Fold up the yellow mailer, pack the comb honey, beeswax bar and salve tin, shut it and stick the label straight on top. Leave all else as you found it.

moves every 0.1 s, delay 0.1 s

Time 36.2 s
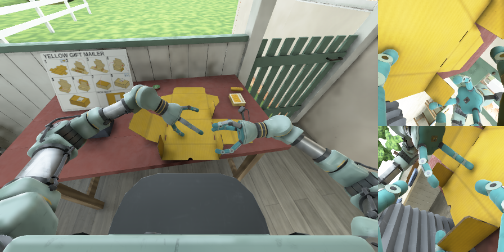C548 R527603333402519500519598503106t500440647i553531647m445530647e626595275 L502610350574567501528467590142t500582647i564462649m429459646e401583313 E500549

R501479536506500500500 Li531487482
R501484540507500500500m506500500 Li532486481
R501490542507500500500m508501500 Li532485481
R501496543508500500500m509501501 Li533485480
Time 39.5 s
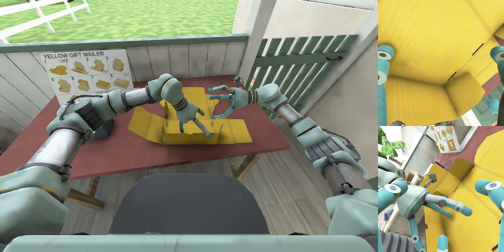C548 R525591373402519509519598508109t500440647i553531647m442536645e606589303 L509614351547588501533482593142t500582646i571461648m428456645e418570324 E500549

R497509534 Li522486484m503508503
R500505515498504500500 Li522486483
Lm504507503
Li522486484
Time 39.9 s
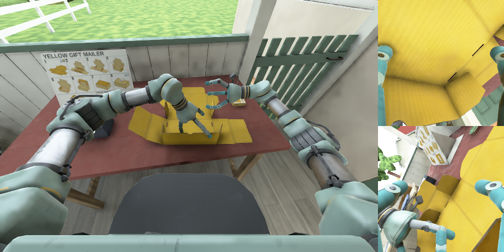C548 R524594387403519516519598497104t500440647i553531647m448530647e598587310 L509614351546589501533482593142t500582646i571460647m427459646e418570324 E500549

Lm505507503
Li520487487
Li519487487m506507503
R500502501
Li517488488
Lm506506503
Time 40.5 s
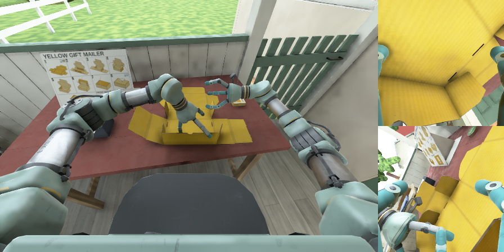C548 R524594387403519518519598497104t500440647i553531647m448530647e598587310 L509614351546589501533482593142t500582646i574458645m428459646e418570324 E500549

Li516489489
Li515490490
Li514491491m507506503
Li513491491
R501507501 Li512491492
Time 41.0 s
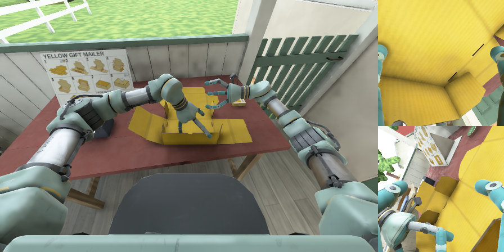C548 R523594388403519518519598497104t500440647i553531647m448530647e598588310 L509614351546589501533482593142t500582646i575457645m429459646e418569324 E500549

R501524502 Li511492492
R501542502 Li510492492
R500556503500501500500 Li510493493
R500555500 Li509493493
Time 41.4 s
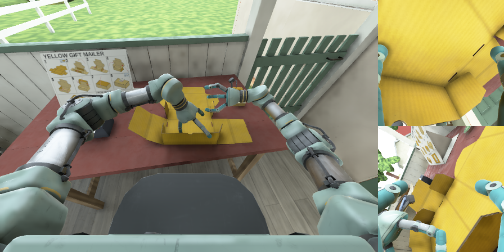C548 R524602388403519517519598497104t500440647i553531647m448530647e596590310 L509614351546589501533482593142t500582646i575457645m428459646e418569324 E500549

R501539490 Li509493494
R501517482499500500500 Li508493494
R503494479497498501500 Li507494495
R504479481496495502500 Li507494496m508506504
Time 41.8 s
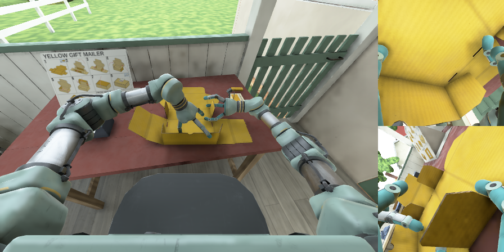C548 R524613385404519518519598497105t500440647i554530647m448530647e595596307 L509614351546589501533482593142t500582646i575457644m428459646e418569324 E500549

R505471480494493503500i495500500 Li506494497
R505470477494493504500i491499500 Li505495497
R505472473493493504500i488499501 Lm509507504
R505476470493493504500i486498501 Li505496497
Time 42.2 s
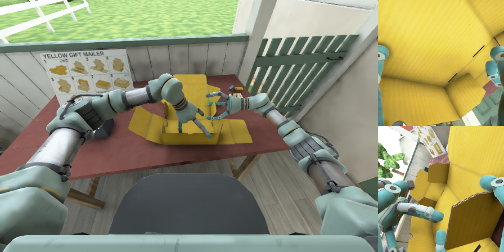C548 R525605378402517511516598493109t500440647i561531645m448530647e600594305 L509614351545589501533482593142t500582646i574457645m427458646e418569324 E500549

R505482466493492503500i486498501 Li504496497m510508504
R505488463495492503500i485499502 Li504496498
R505495462497493503500 Li503497498m510508504
R504501462499494503500i488502501 Li502497499
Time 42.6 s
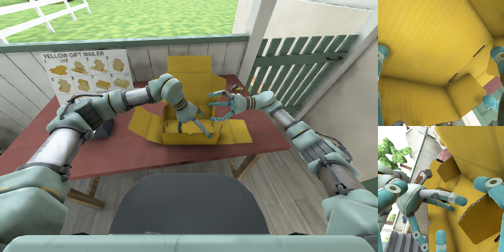C548 R526598368401514502514599490103t500440647i554525646m448530647e606593301 L509615351546589501533482593142t500582646i574457645m428459646e418569324 E500549

R503509466505496502500i490504501 Lm510508505
R501514472509498501500i493507500 L498508500i501497499
R500513482508499500500i496509500 L497495498499499494500
Ri499512500 L495480496499499492500i500497499
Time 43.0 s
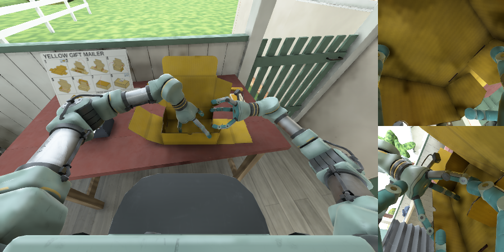C548 R527599358401512499512599498095t500440647i546522647m450527647e611595294 L508614351545589501533482593142t500582646i574459645m428460646e418569324 E500549

Ri500513500m497506499 L494465494500499490500i500497500
Ri502513499m495508499 L494458495501499491500i498501501m506504502
Ri503514499m495509499 L497469496i497503502m502503501
Ri505514498m495510498 L499484497m495496497
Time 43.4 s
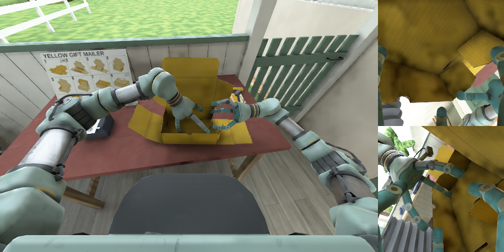C548 R527599356401512499512599501095t500440647i546525647m449522647e613596292 L507605349553585501531479593142t500582647i573456645m438465650e413568322 E500549

Ri505514498m495510498 Li498502501m492494497
Ri506515498m495511498 Lm493495497
Ri506515498m495512499 Lm496497498
Ri507516498m496512499
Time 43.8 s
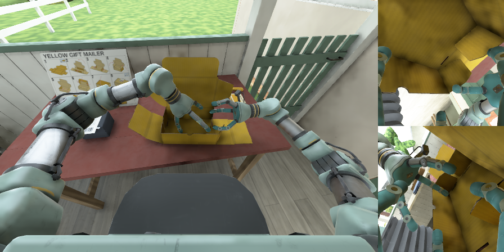C548 R527599356401512499512599501099t500440647i548527647m446524646e613596292 L507602348554584501530479593142t500582647i571459647m430460647e412567322 E500549

Ri507516498m497513499
Ri508516498m499513499
Ri508516498m500513499 L501501500
Ri508517497m500514498
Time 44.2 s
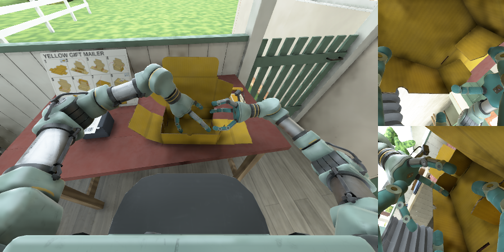C548 R527598356401512499512599501102t500440647i550528647m445526647e613596293 L507602348555584501530479593142t500582646i571459647m429459647e412567322 E500549

Rm501514499
Rm501515498
Rm501515498
Ri506517496m501515498
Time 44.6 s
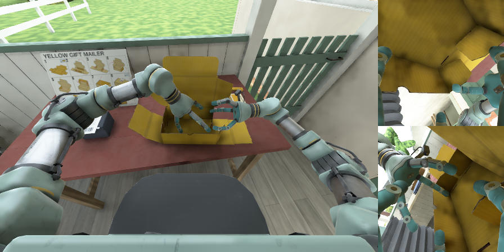C548 R527598356401512499512599501103t500440647i552529647m447528647e613596293 L507602348554584501530479593142t500582646i571459647m429459647e412567322 E500549

Rm500515498
hold
hold
L489482502498498502500t500498500i499501500m501501500
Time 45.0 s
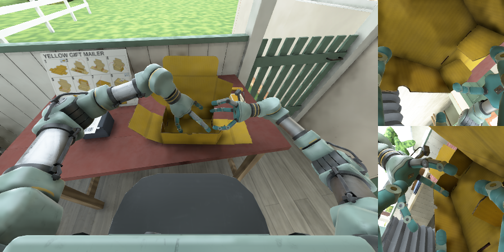C548 R527598356401512499512599501103t500440647i553530646m449530647e613596293 L507602348554584501530479593142t500582646i571459647m429459647e412567322 E500549

L476464503496496505500t500489500i492505500m509505500
Rm498514498 L464450505494493506500t500488500i490506500m510506500
Ri505517497 L458451504492489506500t500490500i491506500m510505500
L453460504489484504500t500493500i491505500m509505500
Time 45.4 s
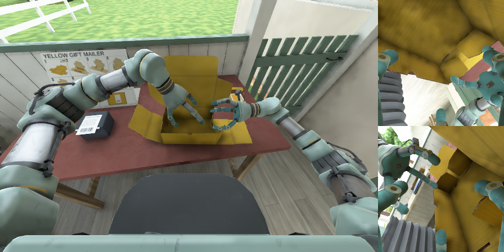C548 R527598356401512499512599501103t500440647i553530646m449530647e613596293 L499591349551586501526484595126t500571647i562464647m439465647e408560322 E500549

L449470503486478503500t500495500i491505500m509505500
L444482502483472501500t500495500i491505500m509506500
L441491502480467500500t500494500i491505500m509505500
Ri504517498m497514498 L439497501479463500500t500493500i491506500m510506500
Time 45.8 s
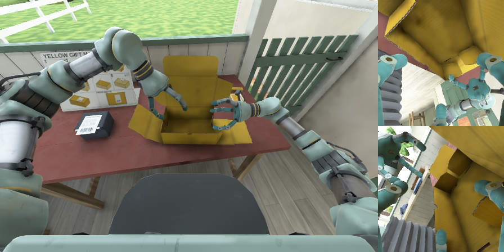C548 R527598356401512499512599501103t500440647i553530646m449530647e613595293 L481581350548588500501500600104t500563647i551470647m449471647e398552317 E500549

L438499502478462499500t500492500i491506500m510506500
L438499502478462499500t500492499i490506498m510506497
Rm498513498 L439501502478462499500t500492499i490506494m510506492
L445508506478463498500t500492500i489506490m510506489
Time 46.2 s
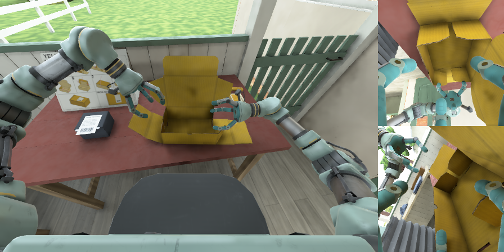C548 R527598356401512499512599501104t500440647i553530647m448531647e613595293 L461581350550587499460524589079t500553646i539478646m462478645e385552308 E500549

L452516509477464497500t500490498i489506488m509505489
Ri503516497 L457523512477466495500t500488493i496502494m504502494
L459526513477466495500t500488490i497502496m503501497
L460527514476466494500t500489490i501499500m500499500
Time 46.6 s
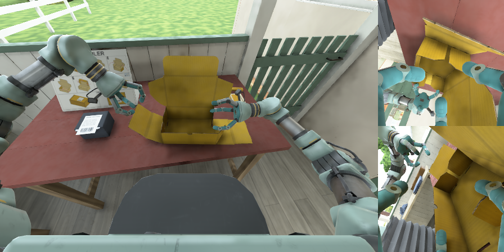C548 R527598356401512499512599501104t500440647i553530647m448530647e613595293 L445585353554584498432545557053t500539642i528484635m472484634e377555300 E500549

Ri503516497 L461527514477466494500t500491497i494503496m506504496
Rm498512498 L466530513479469493500t500502502i499500498m501501499
Ri502516497 L473535510482474490500t500501499i500500499
L486545507486483486500t500498497i497502499m502501499
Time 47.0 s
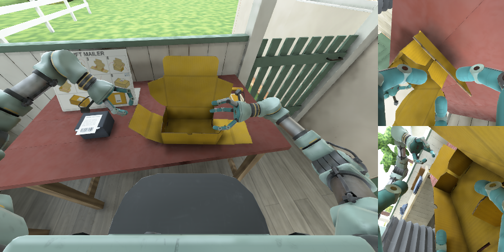C548 R527598356401512499512599501104t500440647i552530647m448530647e613595293 L433594357561579499422560516045t500533637i525485632m475486632e374560295 E500549

L500552504492491483500t500492496i490506495m510506495
L518550502496496484500t500499498i501499501m498499501
L533541501499498489500
L543519501
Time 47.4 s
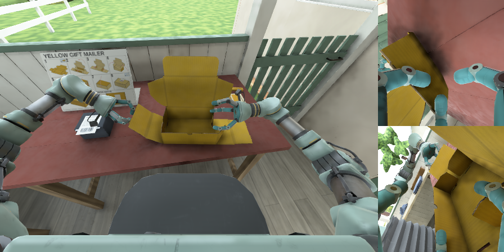C548 R528598356401513499513599501103t500440647i551530647m448530647e613595293 L433609358574567499433574501038t500529633i522487631m478487631e374571292 E500549

Ri504515497 L547498500500500499500
L548481500500500501500
L549473500500500503500i501500500
L552475500500500504500
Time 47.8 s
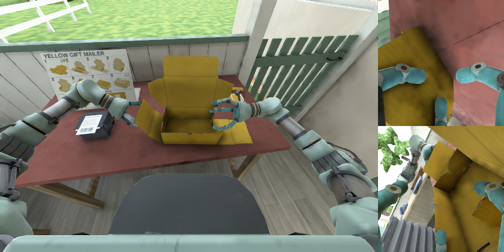C548 R528598356401512499512599501103t500440647i551530647m448530647e613595293 L448609358575566499434575501045t500531633i526484633m473485633e377575294 E500549

Ri505516497 L555481500500500506500
Rm497511497 L557491499500500508500
L554497500500500509500
L540501500501500507500
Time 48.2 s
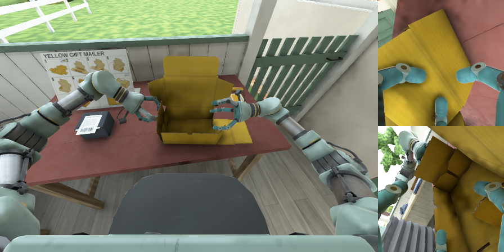C548 R527598356401512499512599501103t500440647i551530647m449530647e613595293 L465603358571571499429571501046t500531633i527485633m473485633e383573302 E500549

Rm497512498
Ri506516497 L510502500500500502500m500499501
hold
Ri506515497 Li501498501m500498501
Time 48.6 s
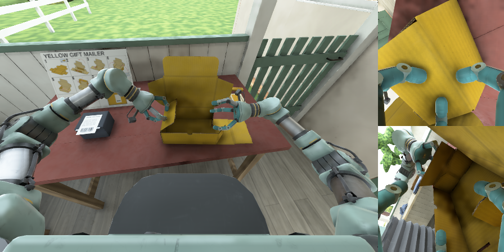C548 R528598356401513499513599501102t500440647i551530647m449530646e613595293 L472603358567574500426567501044t500531633i526486632m473486632e388572307 E500549

hold
Rm496513499 Li501497502
L504506500500501507500
Ri507515497 L508512499499501517500m499497502
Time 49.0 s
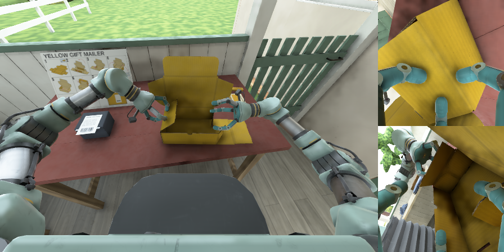C548 R528598356401513499513599501103t500440647i551530647m448530647e613595293 L472603358567574500426567501044t500531633i526485632m474485632e388572307 E500549

L511518499499501526500
Rm497512498 L511522499500500532500i502498502
L509525500500500534500
L506526501500500533500
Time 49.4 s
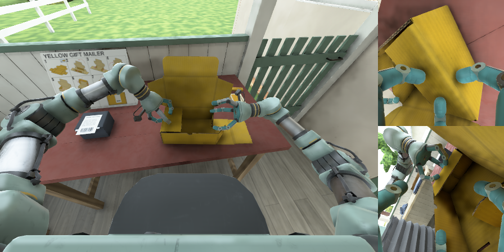C548 R527598356401512499512599501103t500440647i551530647m448530647e613595293 L474608357545589499411545502046t500531633i526483633m473483633e394566313 E500549

L504529501500500530500i502500501m499501501
L502533501501500525500i498503499m501503500
Ri507515497m498512497 L500536501501500521500t500496499i493506496m505505497
L498537501500500518500t500493497i489508494m509507495
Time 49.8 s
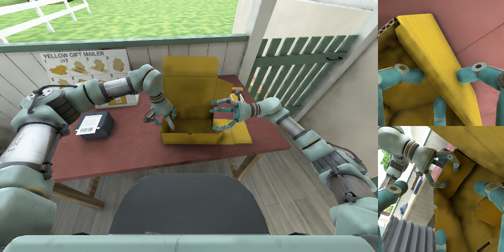C548 R527598356401512499512599501103t500440647i551530647m448530647e613596293 L475617358514599500401514502046t500531633i526483633m474483633e406559321 E500549

L498530500500500513500t500494498i492506496
Ri508516498 L499519500500500508500i497503499m503503498
L499511500t500496500i499503502m501503501
Ri507515497 Lt500496500i501503502m499502502
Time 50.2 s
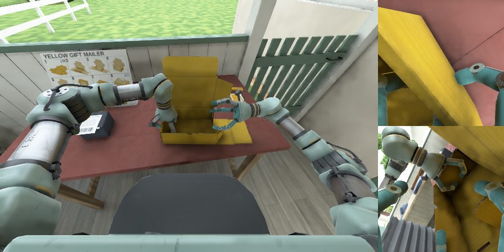C548 R527598356401512499512599501103t500440647i552530647m449530646e613596293 L474624358501600500400501502034t500528631i518486628m481486629e413560324 E500549

Lt500497501i502503503m498502503
Rm496513498 Lt500498500i503503502m497502502
Lt500497500i502504502m498503501
Ri506514497 Lt500492497i496507498m505507497
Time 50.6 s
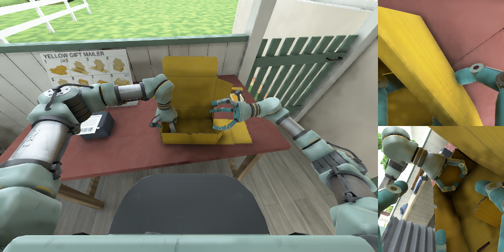C548 R527598356401512499512599500104t500440647i553531647m449530647e613596293 L474625358500600500400500502035t500528632i517485630m481485630e413559324 E500549

L498506500t500487494i489511493m512511492
Lt500484492i486513490m515513489
Ri505514497 Lt500485493
L500504500t500484493i490511492m510511493
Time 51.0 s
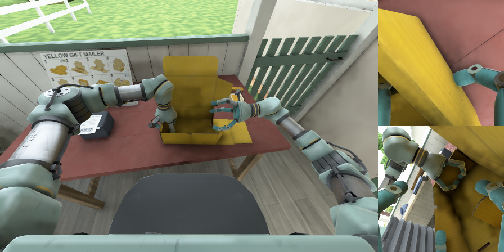C548 R527598356401513499513599500104t500440647i553531647m448530647e613595293 L473626358500600500400500502020t500525630i510489626m489489626e413560324 E500549

Ri504513497 Lt500486495i494509496m506508497
L502503500i495507497
L502503500
L501504500
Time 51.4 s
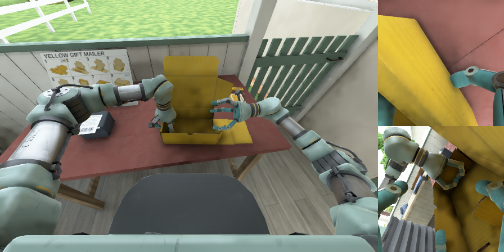C548 R527598356401513499513599500104t500440647i553531646m448530647e613595293 L473626358499600500400499501011t500522630i507493625m493493625e413560324 E500549

Ri503512498 L500505500
L500505500
L499506500
Ri502512498 L498506500
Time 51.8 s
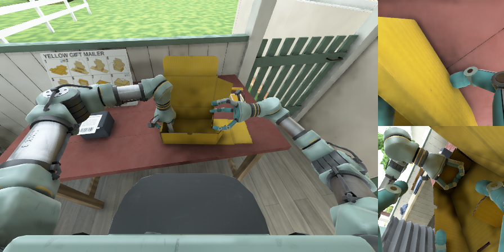C548 R527598356401513499513599500104t500440647i553531646m448530647e613595293 L472626358500600500400500502011t500521630i507493625m493493625e413560324 E500549

L498507500t500484493i491508494m508507495
Rm497514498 L497507500
Ri502511498 L497507500
Lt500488495i490508493m509507494
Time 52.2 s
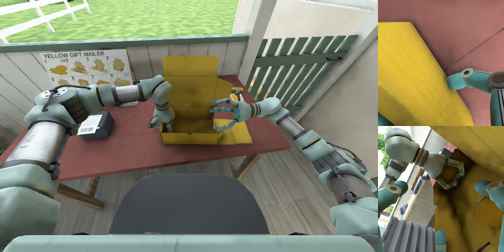C548 R527598357401513499513599500104t500440647i553531646m448530647e613596293 L471626358500600500400500502007t500516629i507494626m493494625e412560323 E500549

hold
Ri502511499
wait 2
Ri501511499 L501507501t500495498i495504497m504504497
L502506501t500500499i499500500m501500500
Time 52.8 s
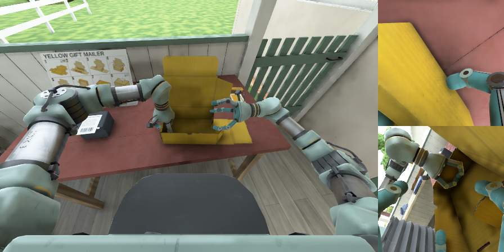C548 R527598357401513499513599500104t500440647i553531647m448530647e613595293 L471626358500600500400500502006t500516630i506494627m493494626e411560323 E500549

L503506501t500502500i501499500m499499500
L503504502t500503500i503499500m498499500
Rm498514498 L504500502t500504501i504498500m496498500
Ri502511498 L504495502t500508502i510495502m491495502
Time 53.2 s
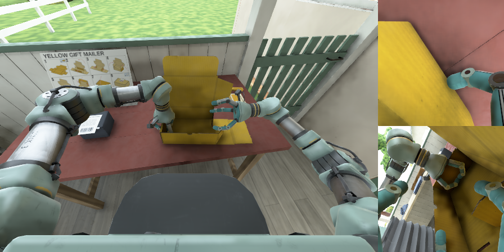C548 R527598356401513499513599500103t500440647i552530647m448530647e613595293 L471627358500600500400500502010t500518629i508493627m492493626e412561323 E500549

L504480501500501500500t500515503i515493504m485493504
L503463501t500512503i514494504m486494505
L503449500t500505502i510496503m490496504
Ri505511498 L505446500
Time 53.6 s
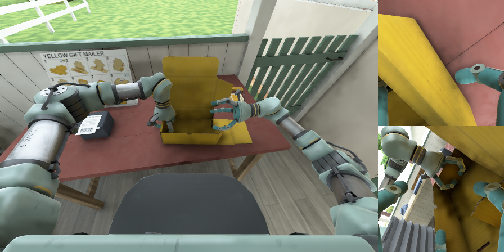C548 R527598356401513499513599499102t500440647i550530647m448529647e613595293 L472622358500600500400500502038t500532632i521487630m479487630e412557324 E500549

L512455500i503499501m497499501
Rm497515497 L519470500t500499499
Ri506511498 L518490500
L513506500
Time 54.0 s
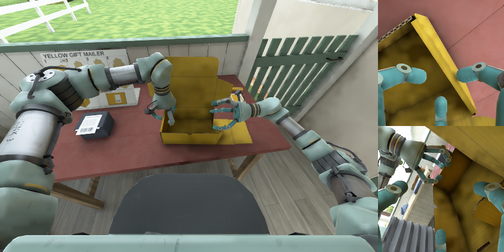C548 R527598356401513499513599499102t500440647i550530647m449529647e613595293 L475607358500600500400500503045t500532633i526485632m474485632e414548324 E500549

L507511500
R500510500i507511498
R499502500501502501500
R501493500501503500500m496515497 L503506500t500500502
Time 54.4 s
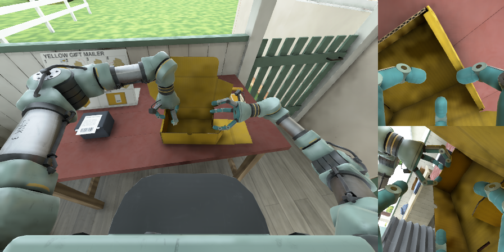C548 R527598356401513499513599500102t500440647i550530647m449530647e613595293 L478607358500600500400500502045t500531631i526485632m474485632e417548326 E500549

R517493500501503499500i507509498m495514497e514491492 L511499500t500499503
R534498499501502498500m495511498 L520493500
R539514499501502496500i501502499m498507498 L530500499t500499503
R533528499500501495500i499500500m500503499 L534513499
